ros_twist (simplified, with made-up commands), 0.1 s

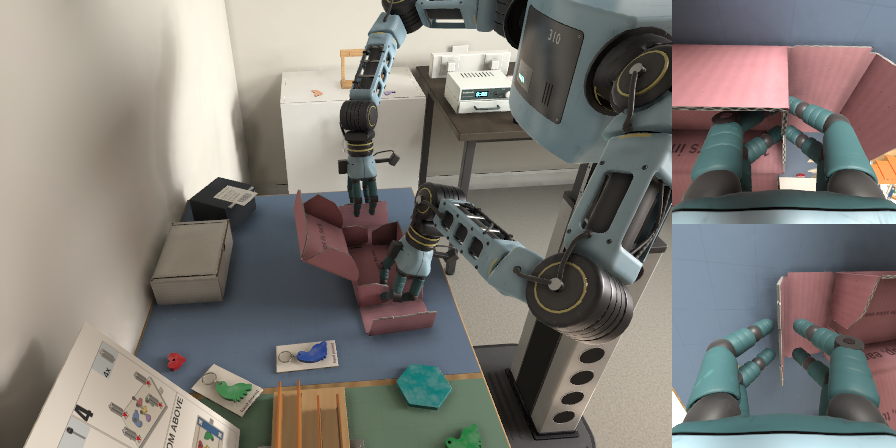R 397 -164 53, -3 22 -98, -9 97 22, 19, tips 19 -18 131, 19 17 131, -19 17 131, -19 -18 131. L 369 107 27, 34 3 -94, -10 100 0, 0, tips 18 6 129, 19 -7 128, -19 -6 127, -19 7 127. Base. Camera 507 771 690, -4 -81 -59, -100 6 -2

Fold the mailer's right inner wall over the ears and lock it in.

right_twist: {linear: {x: -0.001, y: 0.014, z: -0.022}, angular: {x: 0.92, y: 0.09, z: 0.02}}
right_gripper: {position: 0.019}
right_thumb: {thumb_x: 0.000, thumb_y: 0.000, thumb_z: 0.000}
right_index: {index_x: 0.000, index_y: 0.000, index_z: 0.000}
right_middle: {middle_x: 0.000, middle_y: 0.000, middle_z: 0.000}
right_ring: {ring_x: 0.000, ring_y: 0.000, ring_z: 0.000}
left_twist: {linear: {x: 0.000, y: 0.000, z: 0.000}, angular: {x: 0.00, y: 0.00, z: 0.00}}
left_gripper: {position: 0.000}
left_thumb: {thumb_x: 0.000, thumb_y: 0.000, thumb_z: 0.000}
left_index: {index_x: 0.000, index_y: 0.000, index_z: 0.000}
left_middle: {middle_x: 0.000, middle_y: 0.000, middle_z: 0.000}
left_ring: {ring_x: 0.000, ring_y: 0.000, ring_z: 0.000}
cmd_vel: {linear: {x: 0.000, y: 0.000}, angular: {z: 0.00}}
